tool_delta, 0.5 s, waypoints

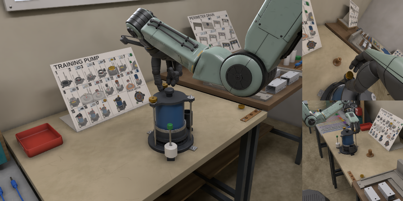R 37 313 859, 1 100 0, 69 -1 72, 41, tips 17 25 149, 31 85 150, 8 85 150, -13 48 80. Base. Camera 516, -2 40 91, 100 6 0

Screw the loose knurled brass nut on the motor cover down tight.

R506496500500500500497t502502500i500500500m500500500r500500500 B500500500
